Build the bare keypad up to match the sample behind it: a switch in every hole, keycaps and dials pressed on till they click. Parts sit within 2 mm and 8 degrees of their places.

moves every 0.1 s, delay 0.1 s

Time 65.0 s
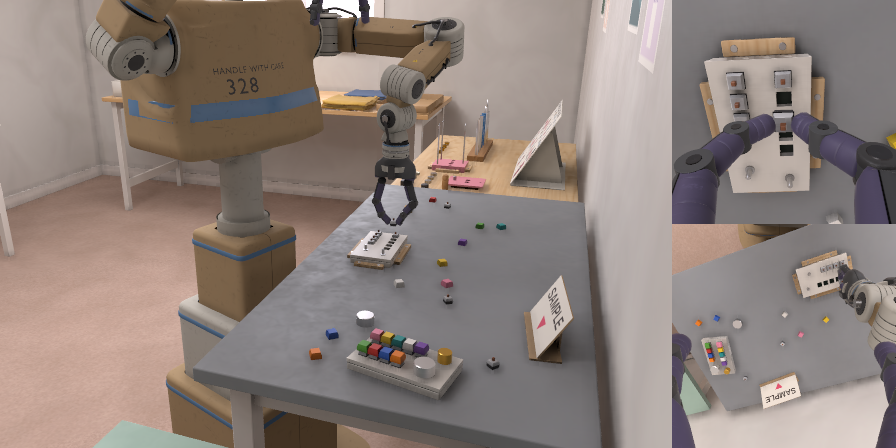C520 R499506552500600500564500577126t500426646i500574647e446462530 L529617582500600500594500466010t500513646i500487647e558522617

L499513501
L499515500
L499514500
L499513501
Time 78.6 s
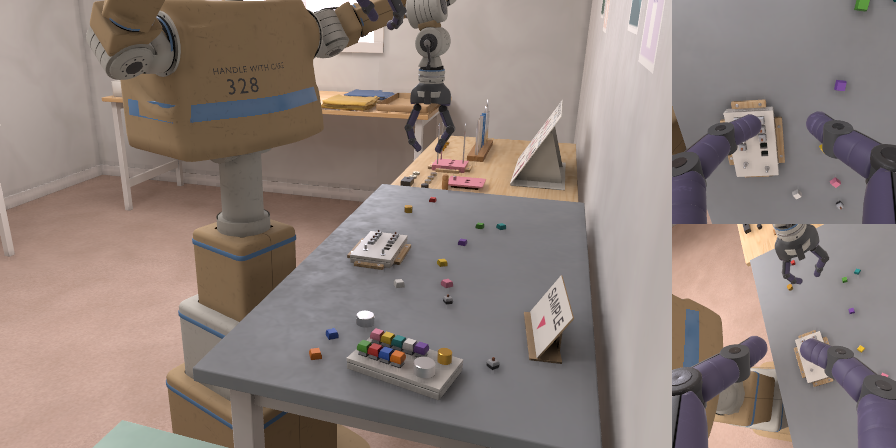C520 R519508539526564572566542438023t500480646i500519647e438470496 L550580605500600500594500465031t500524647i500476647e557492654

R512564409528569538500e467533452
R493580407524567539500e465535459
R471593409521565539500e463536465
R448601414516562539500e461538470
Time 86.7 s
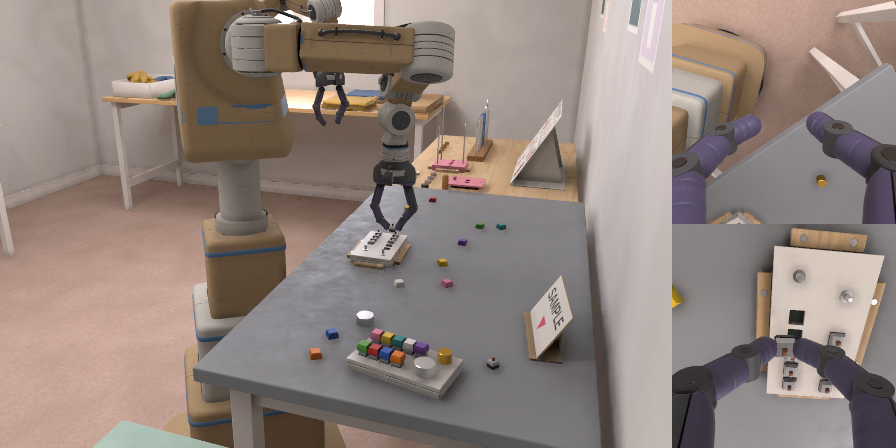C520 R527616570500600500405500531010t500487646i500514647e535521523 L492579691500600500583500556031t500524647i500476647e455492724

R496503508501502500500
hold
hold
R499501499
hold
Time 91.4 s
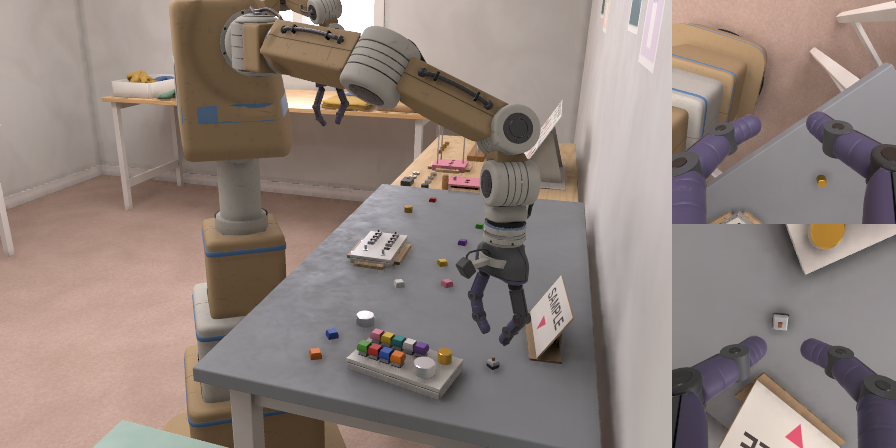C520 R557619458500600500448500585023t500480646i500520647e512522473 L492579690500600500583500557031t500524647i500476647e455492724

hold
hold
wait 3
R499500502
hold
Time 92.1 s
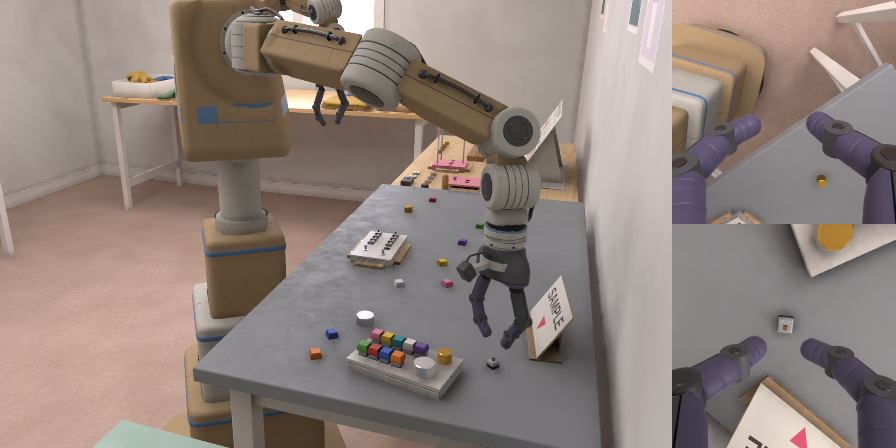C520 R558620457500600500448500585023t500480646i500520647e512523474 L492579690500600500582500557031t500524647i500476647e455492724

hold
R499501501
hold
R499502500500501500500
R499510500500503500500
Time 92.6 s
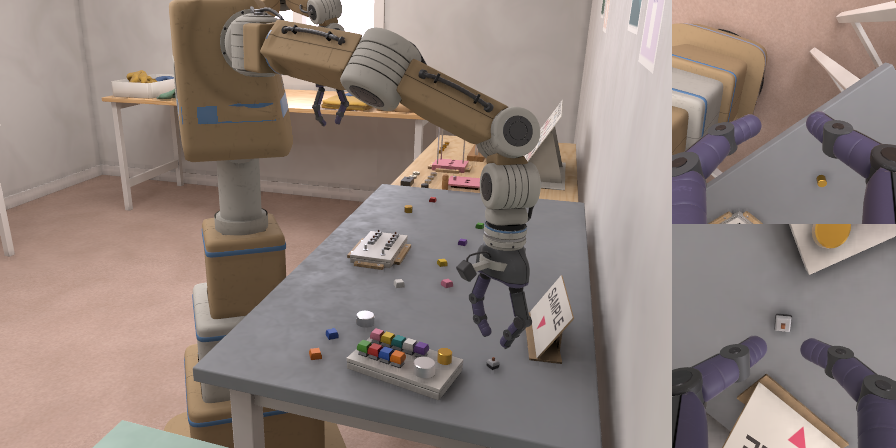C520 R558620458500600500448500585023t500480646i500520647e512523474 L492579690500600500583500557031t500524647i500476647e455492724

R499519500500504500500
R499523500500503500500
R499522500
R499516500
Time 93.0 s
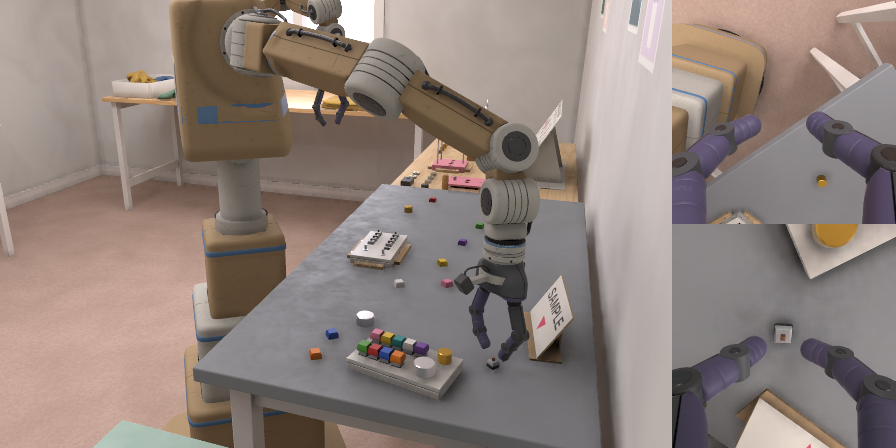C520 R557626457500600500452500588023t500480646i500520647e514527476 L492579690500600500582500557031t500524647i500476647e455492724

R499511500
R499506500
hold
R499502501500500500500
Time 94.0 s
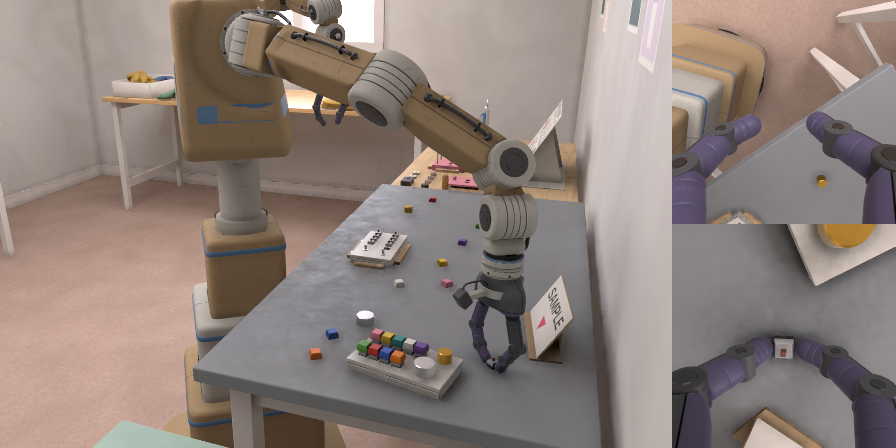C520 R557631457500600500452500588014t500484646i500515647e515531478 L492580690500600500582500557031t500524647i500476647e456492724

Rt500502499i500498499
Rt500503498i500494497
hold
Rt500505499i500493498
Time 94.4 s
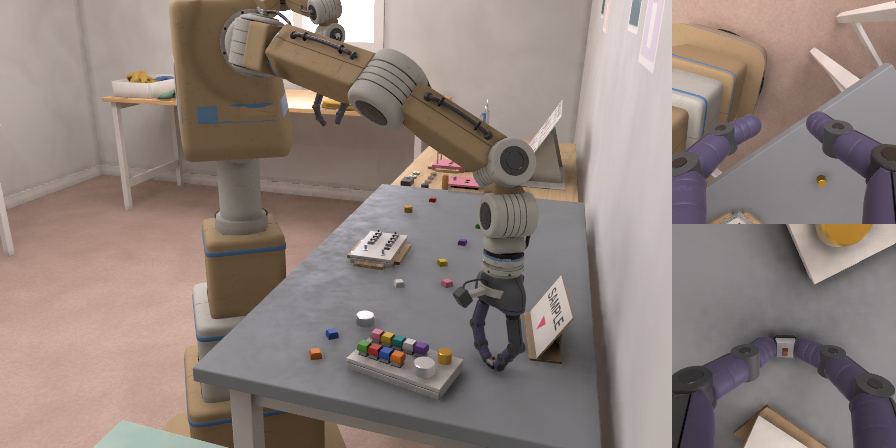C520 R558630457500600500453500588011t500486646i500514647e515530478 L492579690500600500583500557031t500524647i500476647e455492724

R499495501
R498488502
R496477509500498500500
R494470519500496500500
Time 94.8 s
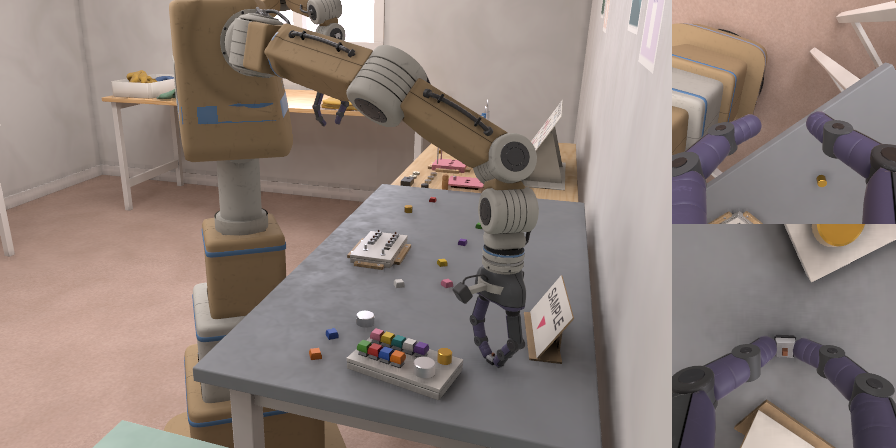C520 R557628458500600500453500588010t500487647i500514647e514528476 L492580690500600500582500557031t500524647i500476647e455492724

R490474533500494500500
R486482545501492500500
R484488554501490501500
R482491560501488501500
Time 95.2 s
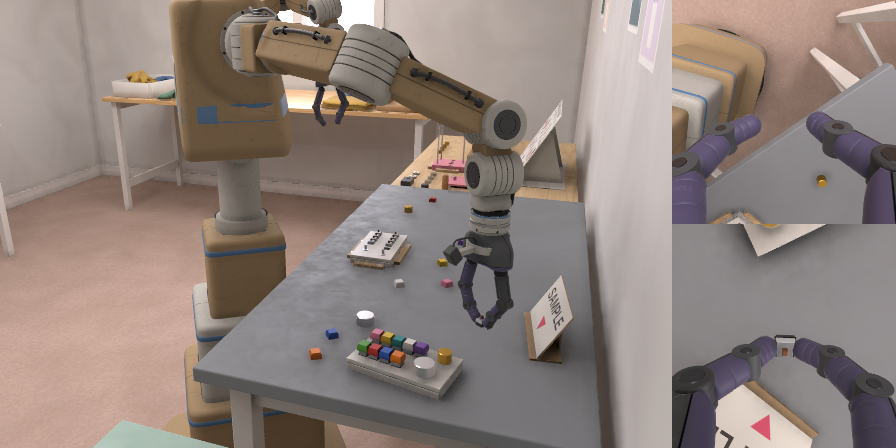C520 R554617470501600499446501584010t500487647i500514647e507521469 L492579690500600500582500557031t500524647i500476647e456492724

R481495562500488501500
R481499562501489501500
R481501562501489501500
R481502561501488501500e522499519
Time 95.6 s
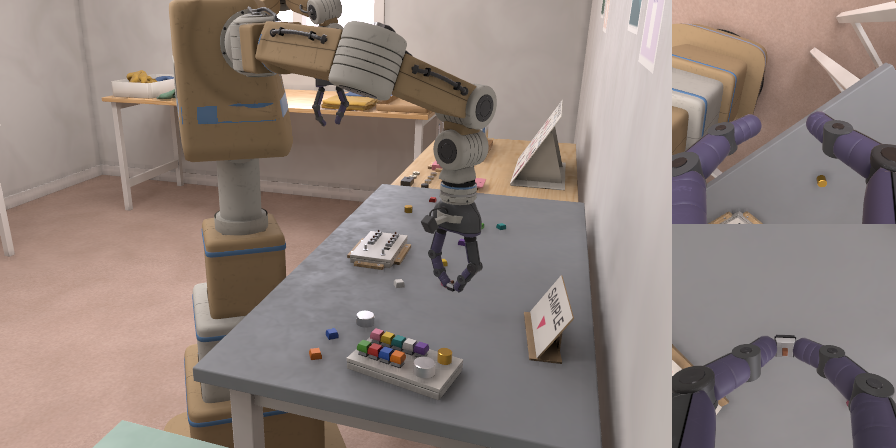C520 R546614496500600499432501573010t500487647i500514647e508520470 L492580690500600500582500557031t500524647i500476647e456492724

R481501561501488500500e527500526
R481501563501489500500e530499532
R480501561501489501500e531502539
R480500562501488501500
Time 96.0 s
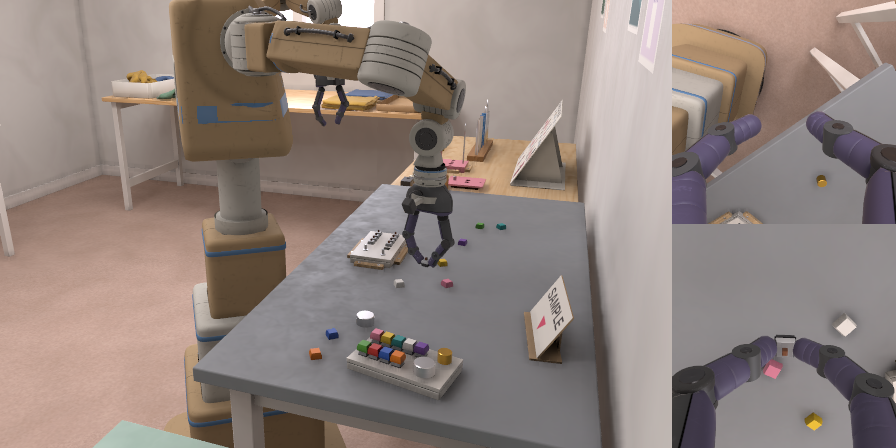C520 R538615523501600499421501561010t500487647i500514647e519520481 L492580690500600500582500557031t500524647i500476647e456492724

R481501560501488501500
R481501561501489501500
R483502554500490500500
R485503548500491500500
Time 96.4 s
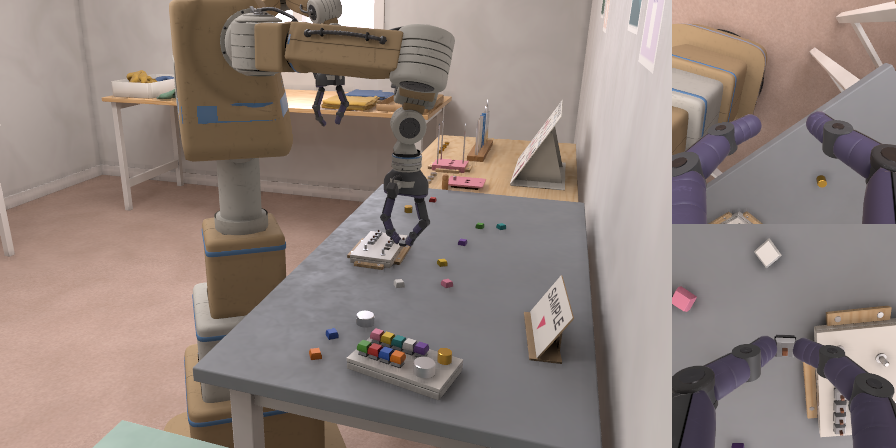C520 R530615549500600500411500546010t500487647i500514647e531522502 L492580690500600500583500557031t500524647i500476647e456492724

R488504537501493500500e508501539
R491504528501495500500e505496530
R494504517501497500500e502497522
R497503510500498500500e501497514
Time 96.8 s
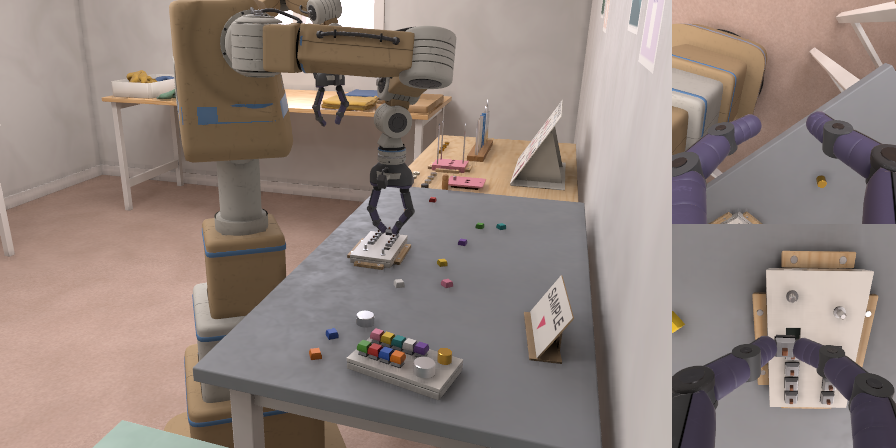C520 R525616566500600500407500536010t500487647i500514647e535523521 L492580691500600500582500557031t500524647i500476647e455492724

Re500498506
R499501500
R499501499501500500500
hold
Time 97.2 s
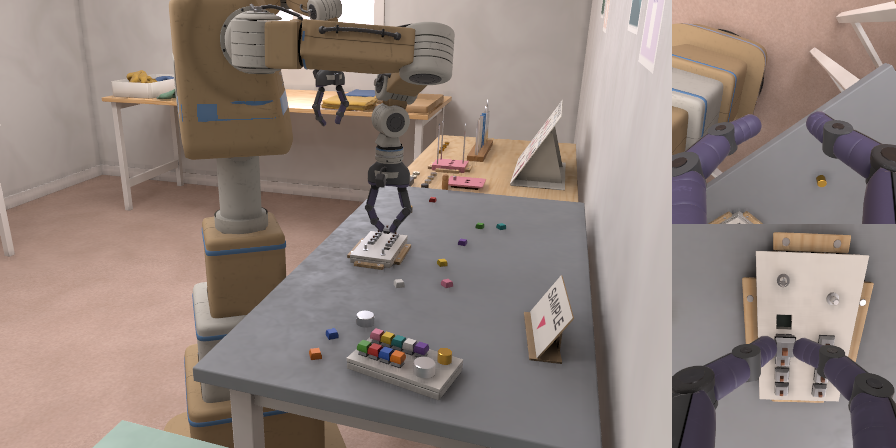C520 R524616569500600499406500534010t500487647i500514647e535522524 L492579691500600500582500557031t500524647i500476647e456492724

hold
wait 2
R499501499
R499501498
hold
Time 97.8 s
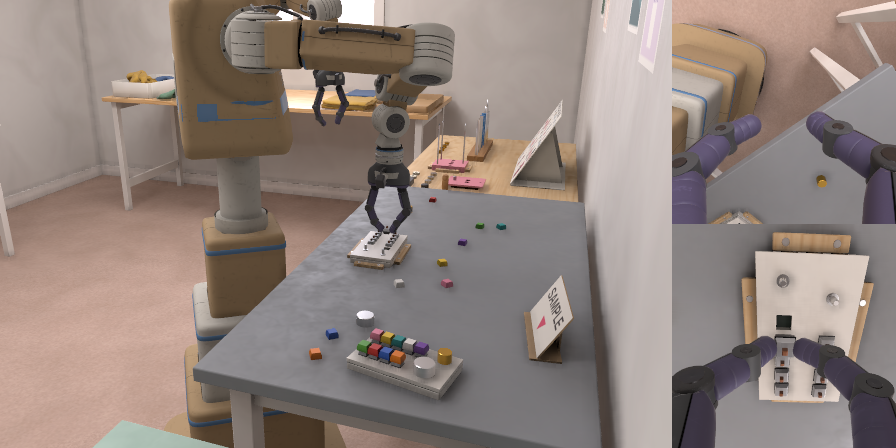C520 R524617569500600500406500534010t500487647i500514647e535522524 L492580691500600500582500557031t500524647i500476647e456492724

hold
hold
R499507499
R500513499
R500515499
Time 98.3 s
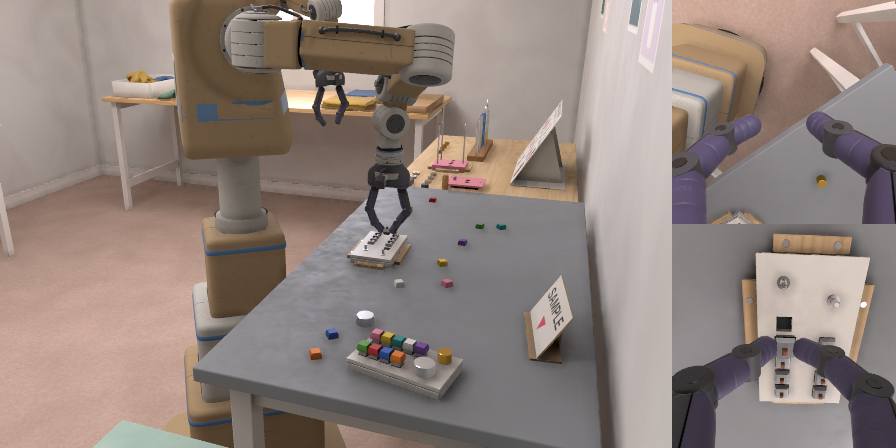C520 R524618568500600500406500534010t500487647i500514647e535523523 L492580691500600500582500557031t500524647i500476647e456492724

R499515499
R499513499
R499511500
R499509500
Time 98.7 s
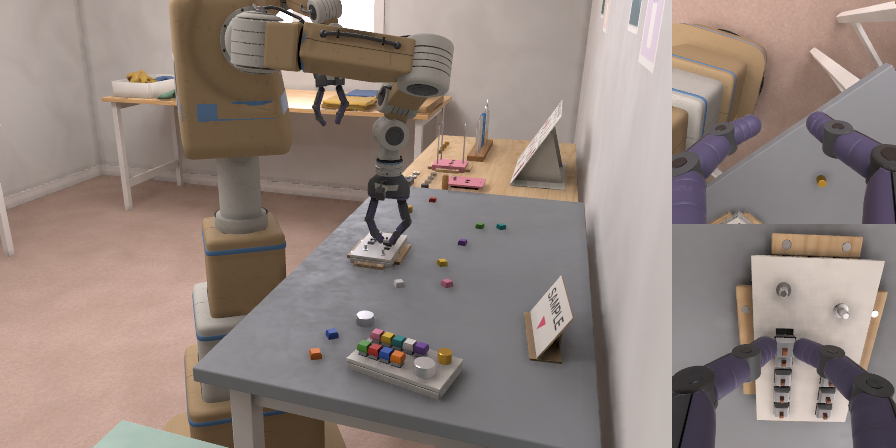C520 R524624568500600500406500534010t500487647i500514647e535527524 L492580691500600500582500557031t500524647i500476647e456492724

R500507499
hold
R499503499
hold
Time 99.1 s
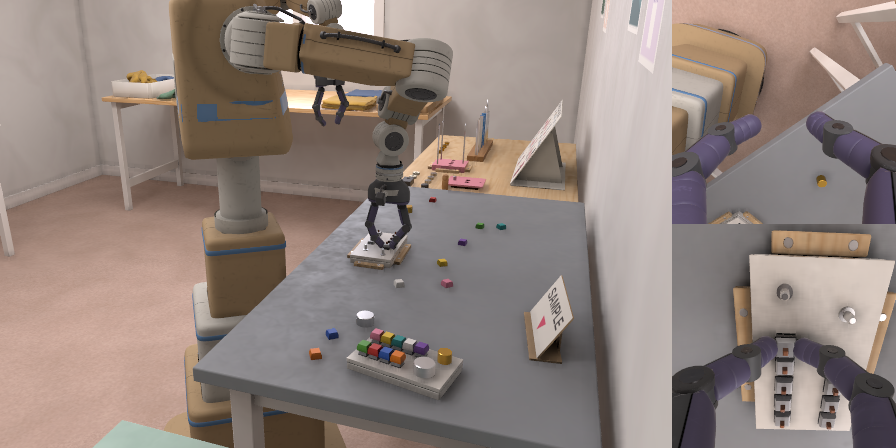C520 R525626568500600500406500534010t500487646i500514647e534528524 L492580691500600500582500557031t500524647i500476647e456492724

hold
R499502499t500502499i500497499
R499501499t500499500i500499500
R499499499t500498500i500502500
R499495499t500496500i500504500
R499490500t500491500i500509500
R500485499500499500500t500493500i500506500
R507483496500495500500
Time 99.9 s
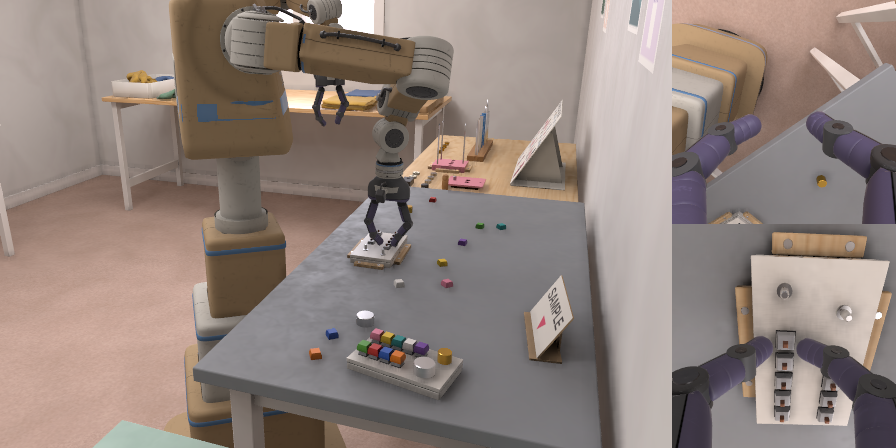C520 R525624568500600500406500534019t500482647i500518647e535527524 L492580691500600500583500557031t500524647i500476647e456492724

R516484492500490500500i500500499
R529486488500484500500
R539489484500479500500
R542497482500476500500
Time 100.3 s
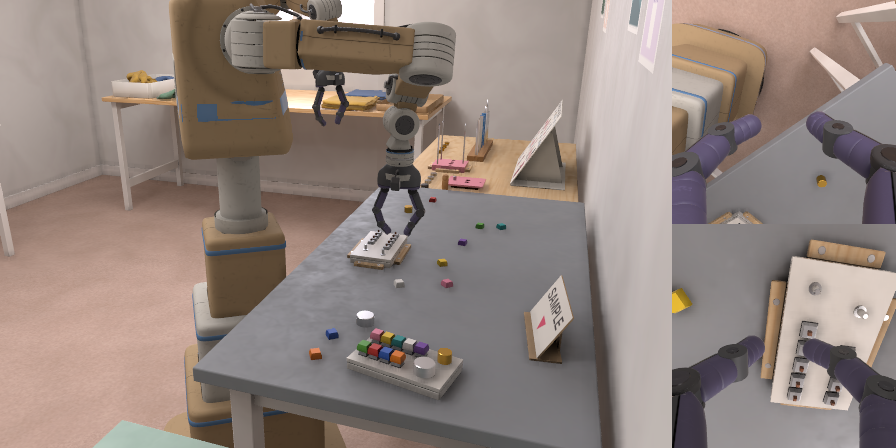C520 R532616565500600500402500520026t500478647i500521646e535521519 L492580691500600500582500557031t500524647i500476647e456492724

R541504482500476500500e500494495
R534508486500481499500e501498501
R525510490500486499500e501501504
R515509493500491499500
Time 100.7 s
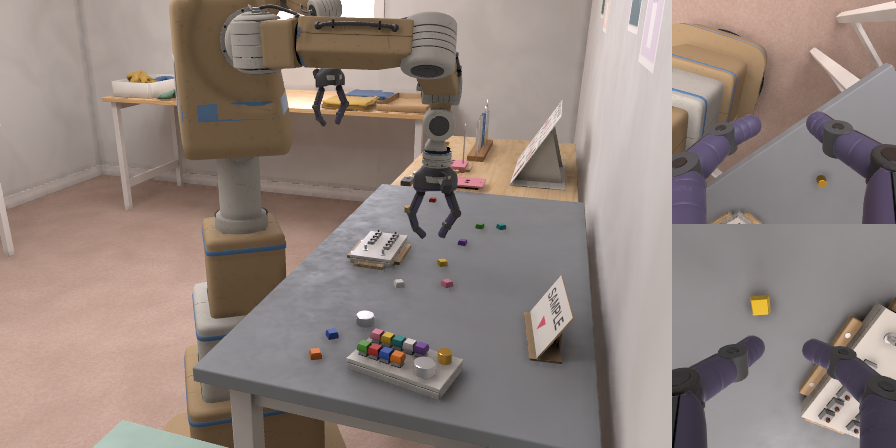C520 R549617559499600500401499488026t500478647i500521646e535518516 L492580691500600500582500557031t500524647i500476647e456492724

R507507495500495499500
R503504498
R500502499500499499500
hold
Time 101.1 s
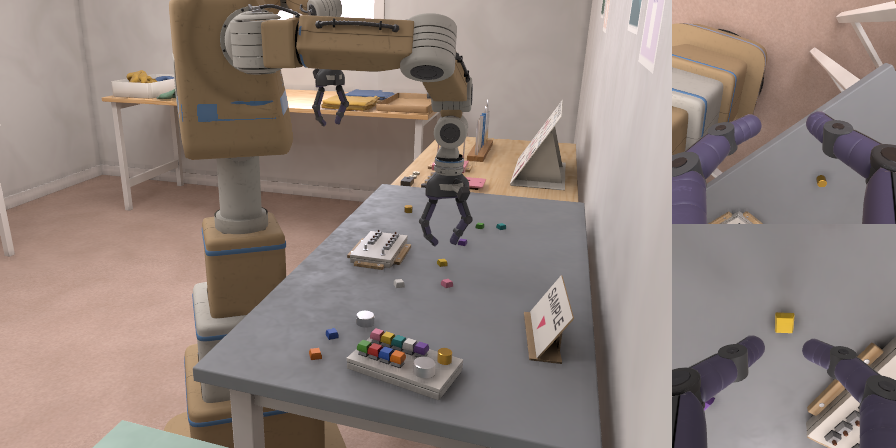C520 R554620557500600500402500478026t500478647i500521646e535519517 L492580691500600500582500557031t500524647i500476647e456492724

hold
R498511500
R498520500500501500500
R499523500
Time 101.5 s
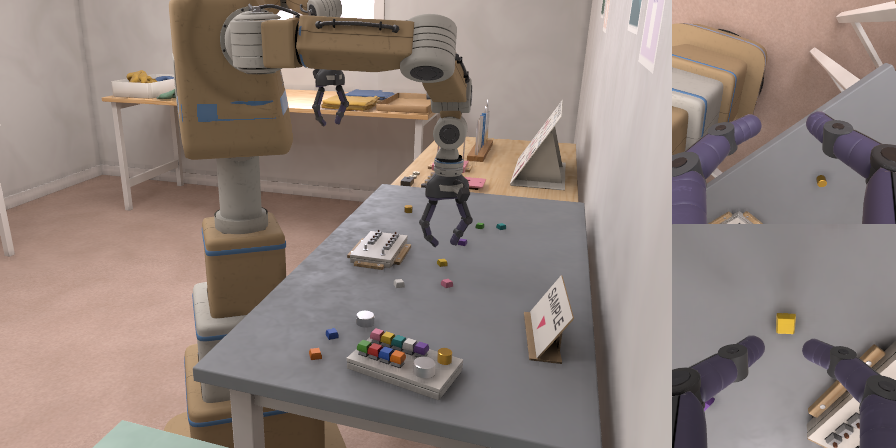C520 R554621557500600500402500478026t500478647i500521646e535520517 L492580691500600500582500557031t500524647i500476647e456492724

R499521500
R498517500
R499512499
R499506499
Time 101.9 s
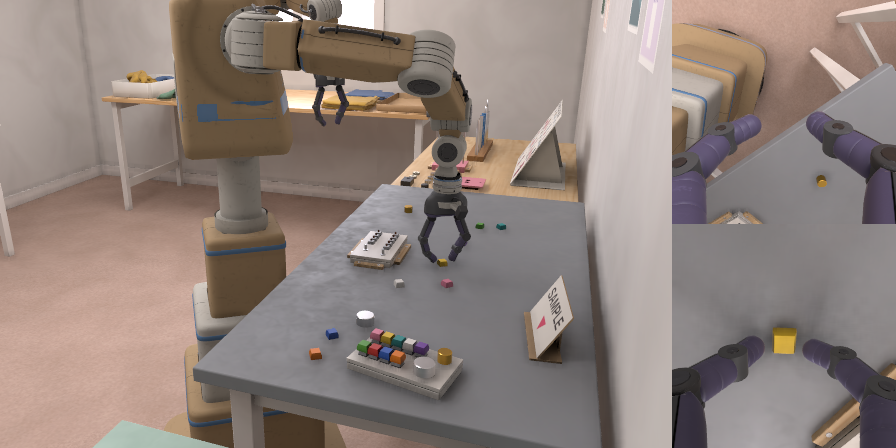C520 R554630557500600500402500479026t500478647i500521646e535526520 L492580691500600500582500557031t500524647i500476647e456492724

R499503500
hold
hold
R498501499t500505500i500496500
hold
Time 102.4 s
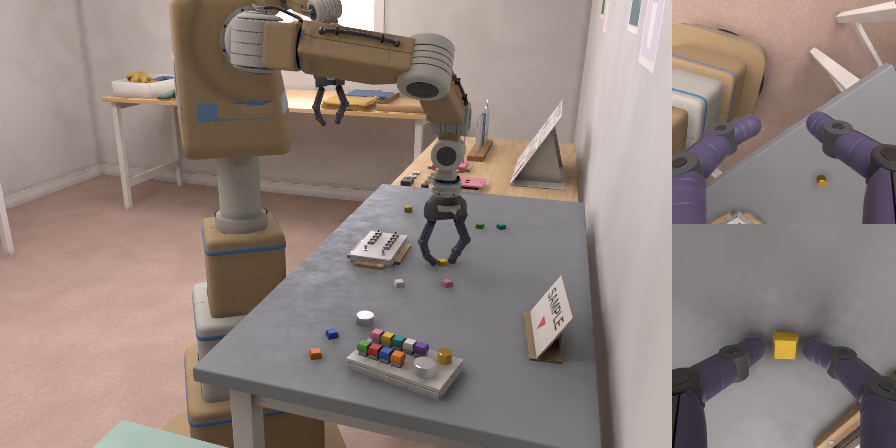C520 R554631557501600500402501479025t500479646i500521646e534527520 L492580691500600500582500557031t500524647i500476647e456492724

Rt500506500
Rt500505500i500496501
R499501500t500505500i500496501
Rt500506500i500495500
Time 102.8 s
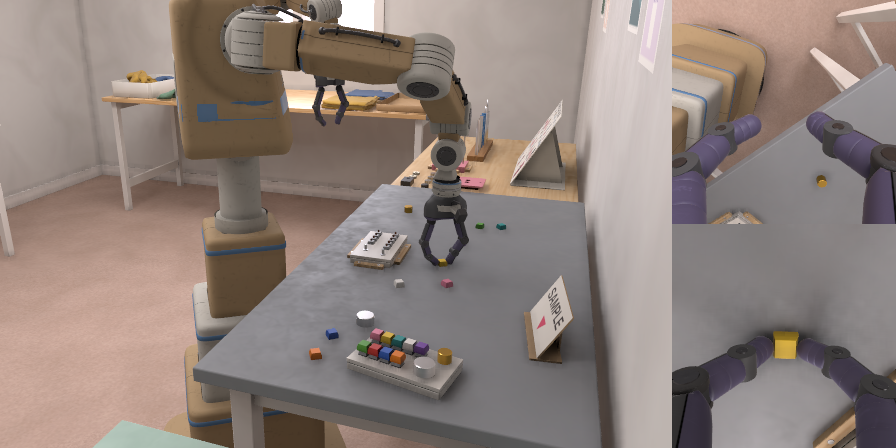C520 R554631557500600500402500479015t500485646i500517647e534526520 L492580691500600500582500557031t500524647i500476647e456492724

R499501500500501500500t500506498i500492497
Rt500516492i500475488
R499496499t500525485i500462477
R498488500t500527483i500460473
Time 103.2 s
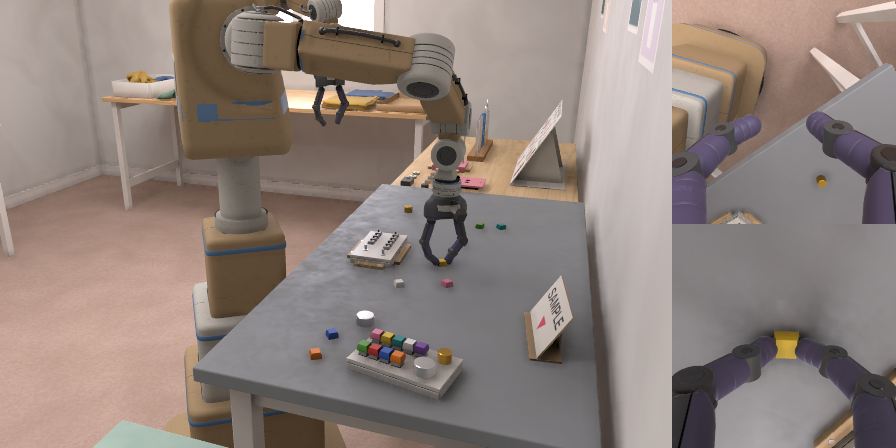C520 R554631557500600500402500480010t500488646i500515646e534527520 L492580691500600500582500557031t500524647i500476647e456492724

R494476505500503500500t500527484i500459474
R489469510500507500500
R482472518500511500500
R476481525500515501500
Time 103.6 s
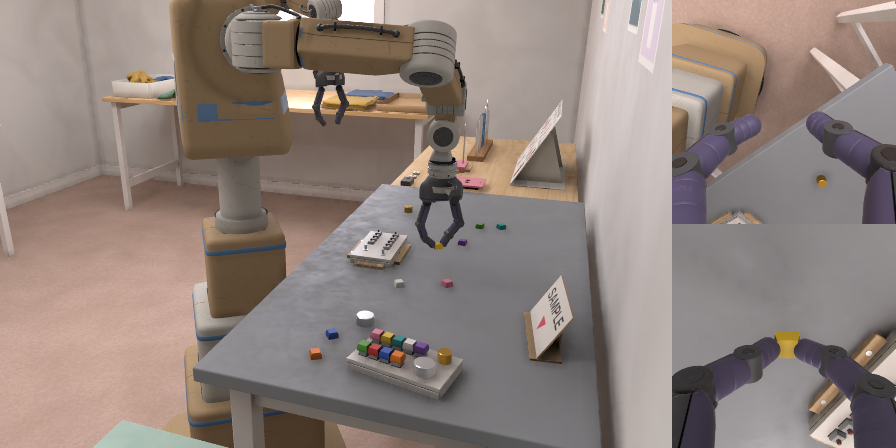C520 R551620560501600500401501487009t500489645i500515646e535521518 L492580691500600500582500557031t500524647i500476647e456492724

R471488530500518501500
R469491531500520501500e502499525
R469496531500520500500
R473501527500517500500
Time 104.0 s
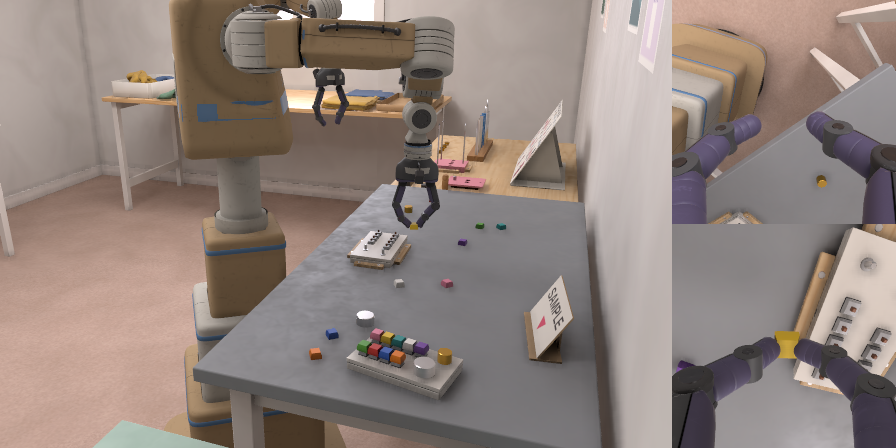C520 R539614573500600500401500514009t500489645i500515646e535519525 L492580691500600500582500557031t500524647i500476647e456492724

R478503521500514501500
R485503515500510501500
R490504509500506501500
R494503505500503500500
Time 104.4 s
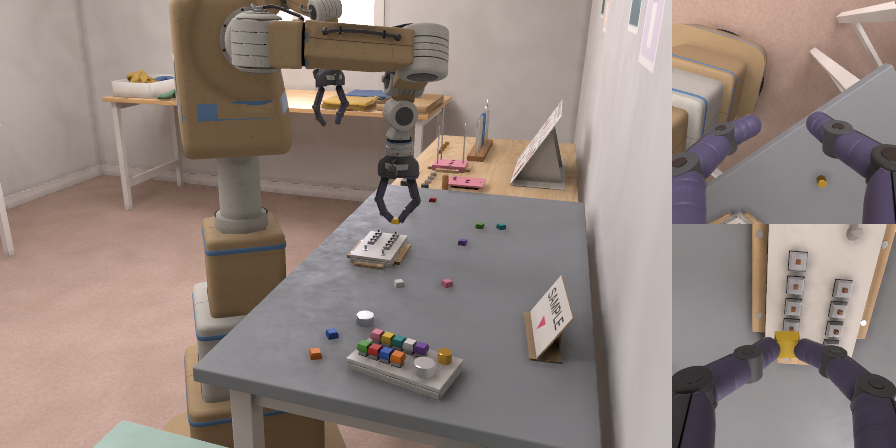C520 R530615581500600500405500532009t500489645i500515646e535522534 L492580691500600500583500557031t500524647i500476647e456492724

hold
hold
R499501499
hold
R499502499500501500500
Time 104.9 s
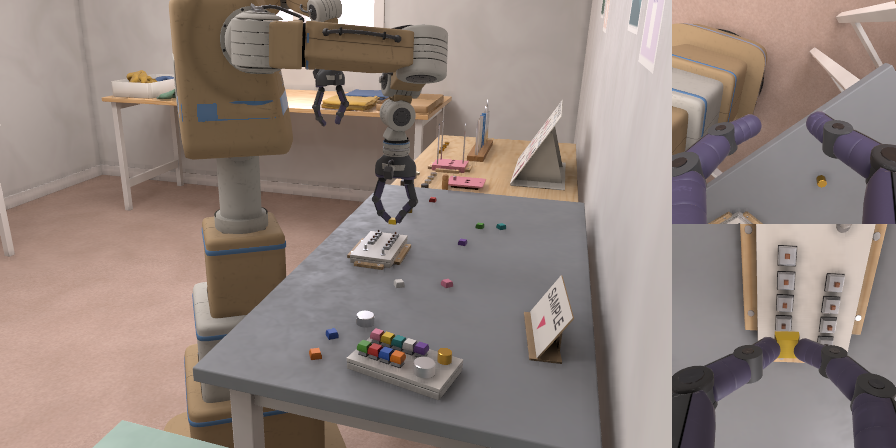C520 R529616582500600500406500533009t500489645i500515646e535523536 L492580691500600500582500557031t500524647i500476647e456492724

R500507499
R501512499500501500500
R500514499t500526485i500459473
R500514499501501499500
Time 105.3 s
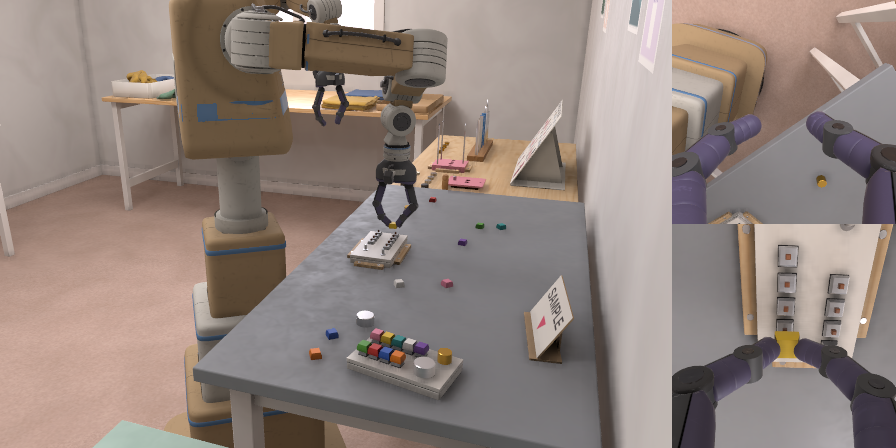C520 R530619582499600500406500535009t500489645i500515646e535524536 L492580691500600500582500557031t500524647i500476647e456492724

R499512499
R499509499
R500508500500500500500
R499508500
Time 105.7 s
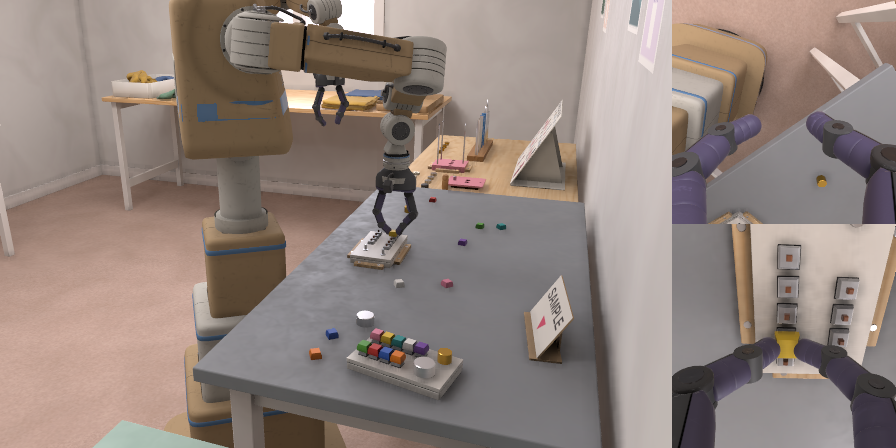C520 R530624582500600500406500535009t500489645i500515646e534528536 L492580691500600500582500557031t500524647i500476647e456492724

R499510499
R499512499
Rt500527484i500459474
hold
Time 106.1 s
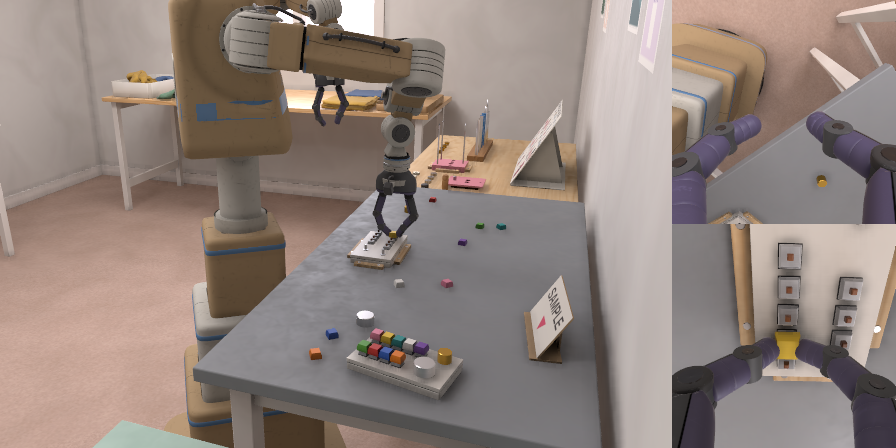C520 R530625582500600500406500535009t500489645i500515646e534529536 L492580691500600500582500557031t500524647i500476647e456492724

hold
R498510499
Rt500520489i500467483
R498506499t500507497i500488496
R498503499t500499500i500501500
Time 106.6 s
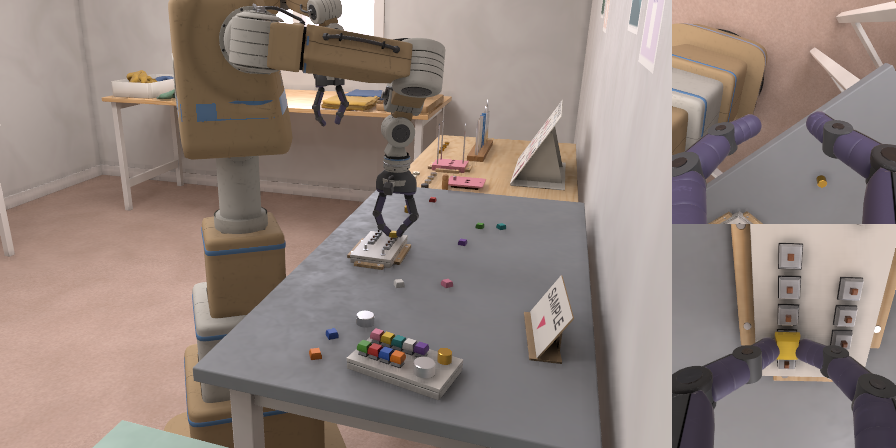C520 R530625582500600500406500535010t500489644i500515646e534529536 L492580691500600500582500557031t500524647i500476647e456492724

R499500499t500497500i500503500
R499496499t500496500i500504500
R499491499t500493501i500505501
R498485498t500493501i500503501
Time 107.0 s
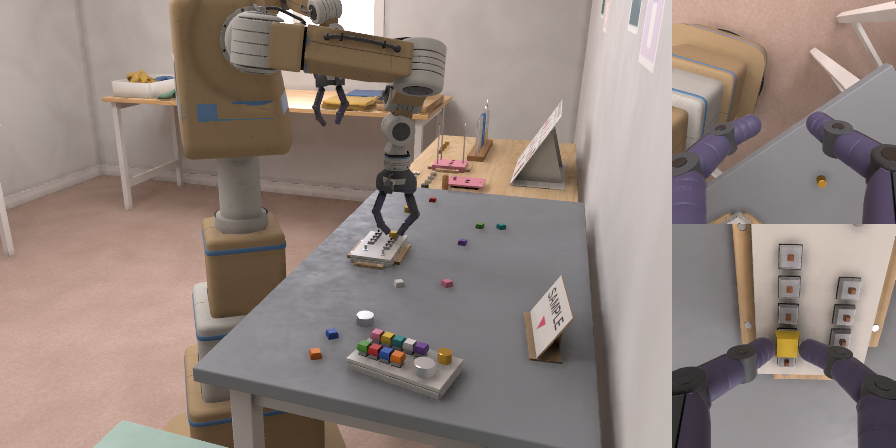C520 R530623582500600500406500535018t500485645i500519646e534528536 L492580691500600500582500557031t500524647i500476647e456492724

R498484492500498500500
R499486482500495500500
R498489471500491500500e502487473
R497491461500487500500e501487464
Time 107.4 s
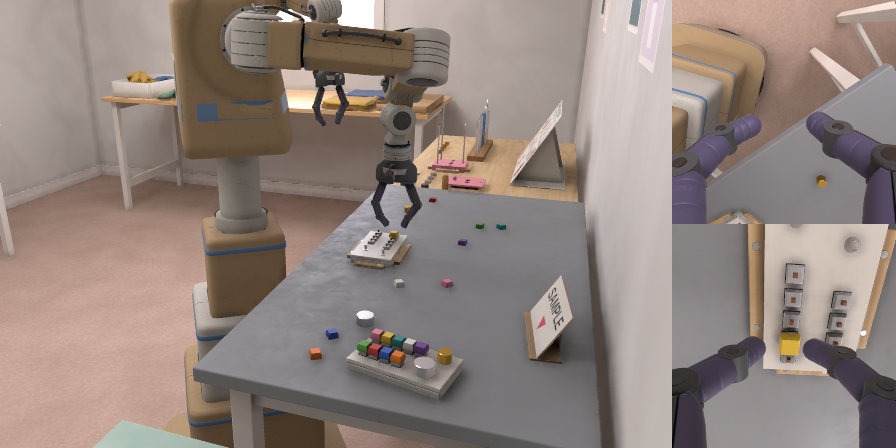C520 R530617577500600500405500531026t500479646i500521647e535524532 L492580691500600500582500557031t500524647i500476647e456492724

R497496453500485500500e498490456
R496500447499484501500
R497500447499484501500
R497502446500483500500
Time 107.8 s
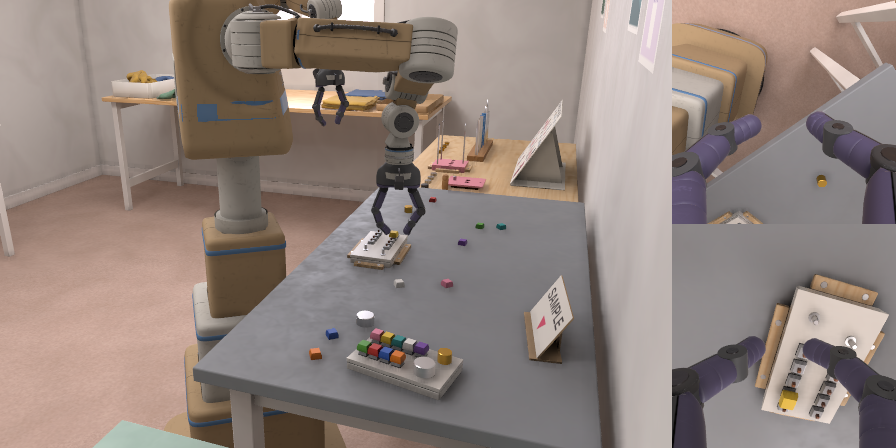C520 R529615557500600500400500508026t500479646i500521647e534519514 L492579691500600500582500557031t500524647i500476647e456492724

R497504451500485500500
R497507457499487500500
R497509467499489500500
R498510475500492500500
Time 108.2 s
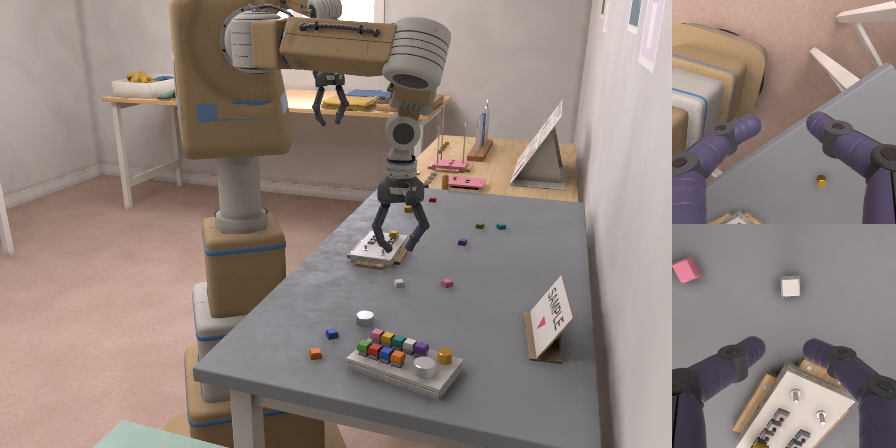C520 R528616537500600500401500487026t500479646i500521647e527519493 L492579690500600500582500557031t500524647i500476647e456492724

R499509484500495500500
R499507491
R499504496499499500500
R499502499
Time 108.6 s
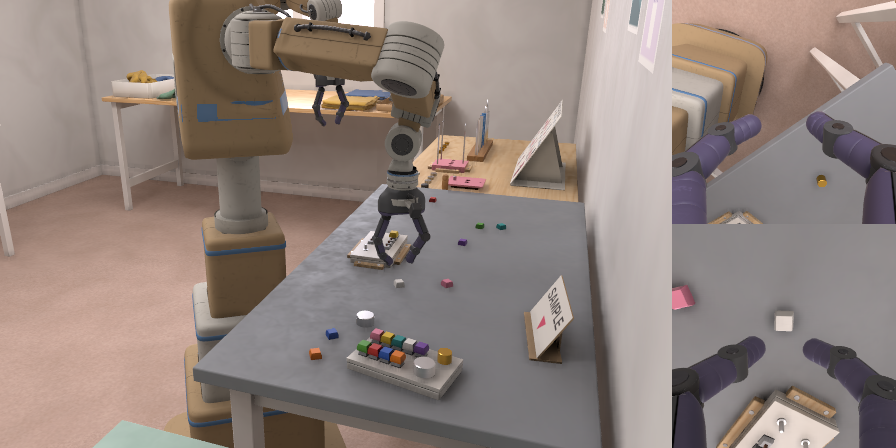C520 R528619531500600500402500481026t500479646i500521647e523521486 L492580690500600500582500557031t500524647i500476647e456492724

hold
hold
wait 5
R499511500
R499521501
